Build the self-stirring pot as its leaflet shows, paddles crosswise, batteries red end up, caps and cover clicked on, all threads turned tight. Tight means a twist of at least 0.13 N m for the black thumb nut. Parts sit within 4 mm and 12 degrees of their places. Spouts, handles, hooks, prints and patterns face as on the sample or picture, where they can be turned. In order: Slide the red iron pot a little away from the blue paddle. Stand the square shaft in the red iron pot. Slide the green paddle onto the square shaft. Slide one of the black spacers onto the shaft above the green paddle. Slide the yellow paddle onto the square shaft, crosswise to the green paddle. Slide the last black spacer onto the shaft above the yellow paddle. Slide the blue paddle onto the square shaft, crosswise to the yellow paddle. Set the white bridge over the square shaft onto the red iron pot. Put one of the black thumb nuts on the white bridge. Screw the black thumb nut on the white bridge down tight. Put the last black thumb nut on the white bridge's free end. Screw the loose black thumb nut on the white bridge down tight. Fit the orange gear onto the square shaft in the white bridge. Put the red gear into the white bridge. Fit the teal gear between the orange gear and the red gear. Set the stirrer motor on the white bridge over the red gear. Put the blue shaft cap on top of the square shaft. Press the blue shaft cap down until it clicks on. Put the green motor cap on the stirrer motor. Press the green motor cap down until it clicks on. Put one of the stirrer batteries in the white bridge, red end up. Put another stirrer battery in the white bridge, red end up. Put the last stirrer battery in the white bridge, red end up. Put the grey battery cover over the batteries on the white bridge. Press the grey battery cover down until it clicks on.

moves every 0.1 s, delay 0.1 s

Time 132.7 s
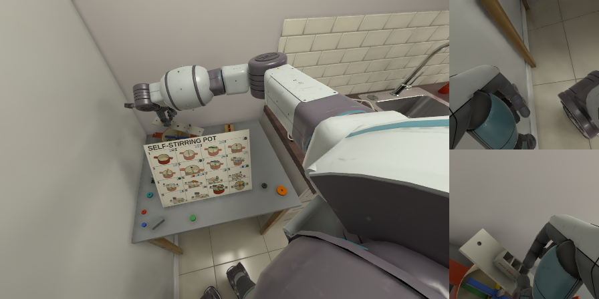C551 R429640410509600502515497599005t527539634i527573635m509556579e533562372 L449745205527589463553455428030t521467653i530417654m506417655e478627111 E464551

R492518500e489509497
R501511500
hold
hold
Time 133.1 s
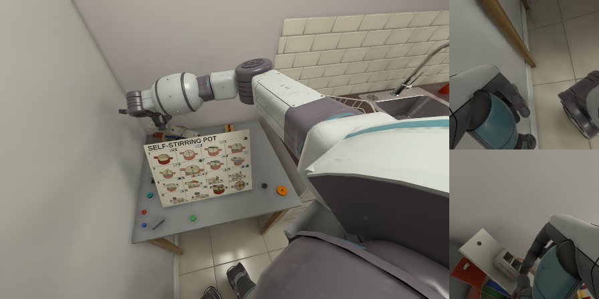C551 R423647409509600502516496599005t527539634i527573635m509556579e525565371 L449745204527589463553455428030t521467653i530417654m506417655e478627110 E464551

hold
hold
R500502500498497498500t501520489
R500504501496494496500
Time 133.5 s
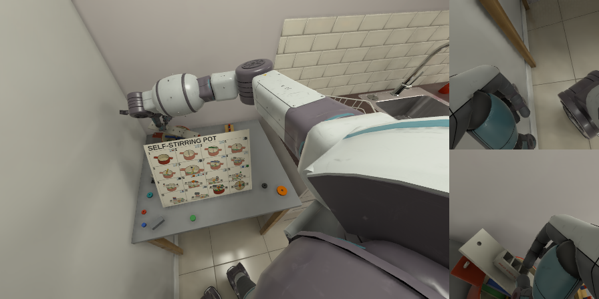C551 R423647409509600503515496599005t527539634i527573635m509556579e526565371 L449745204527589464553455428030t521467653i530417654m506417655e478627110 E464551

R500505501494491495500
R499505501494490494500
R499504501495491494500
R499505500496493496500
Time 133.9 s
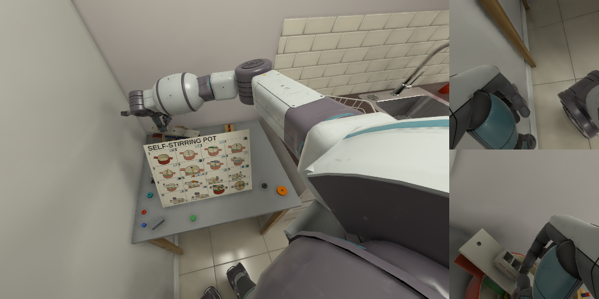C551 R423649409516599497504503600005t527539634i527573635m509556579e525565371 L449745204527589463553455428030t521467653i530417654m506417655e478627110 E464551

R500505500498496498500
R501505500
R500505500
R500506500
